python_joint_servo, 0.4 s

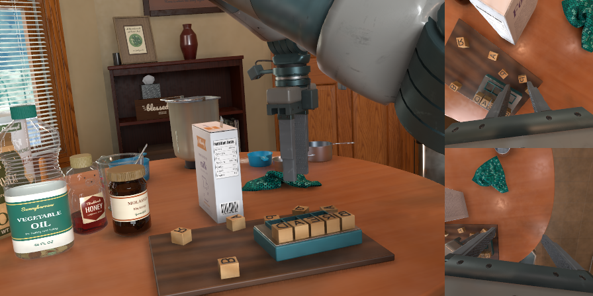R joints 113 -4 -98 50 -66 97 -126, 690 75 267, 0 0 -100, 0 -100 0, 128. L joints -50 142 40 107 116 -63 102, 582 278 114, -1 1 -100, 80 -61 -2, 46. Torso joints 559. Camera -288 476 345, 98 -7 -19, -8 -99 -8
right.servo_j([1.968, -0.071, -1.716, 0.873, -1.160, 1.695, -2.201])
right.gripper.move(0.128)
left.servo_j([-0.878, 2.485, 0.706, 1.862, 2.024, -1.103, 1.774])
left.gripper.move(0.046)
torso.move(0.559)

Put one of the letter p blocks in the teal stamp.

right.servo_j([1.968, -0.070, -1.716, 0.875, -1.160, 1.695, -2.200])
left.servo_j([-0.959, 2.518, 0.675, 1.855, 1.962, -0.994, 1.844])
